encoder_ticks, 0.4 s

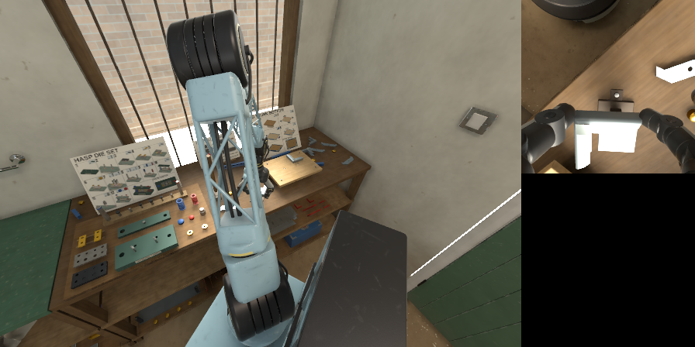R joints 40 25 -24 126 18 33 -89, 314 -441 118, -1 1 -100, 98 22 -1, 71, tips 0 -49 176, 30 98 175, 0 46 178, -30 95 176. Torso joints 470. Base. Head -61 42. Camera -20 130 848, 36 -65 -67, -88 -48 0
2501,2338,1780,3478,2256,2421,1030,71,0,-49,176,30,98,175,0,46,178,-30,95,176,470,0,0,2048,1351,2529

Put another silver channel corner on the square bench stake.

2523,2376,1804,3488,2295,2370,998,56,0,-40,175,30,98,175,0,33,176,-30,95,176,470,0,0,2048,1351,2529
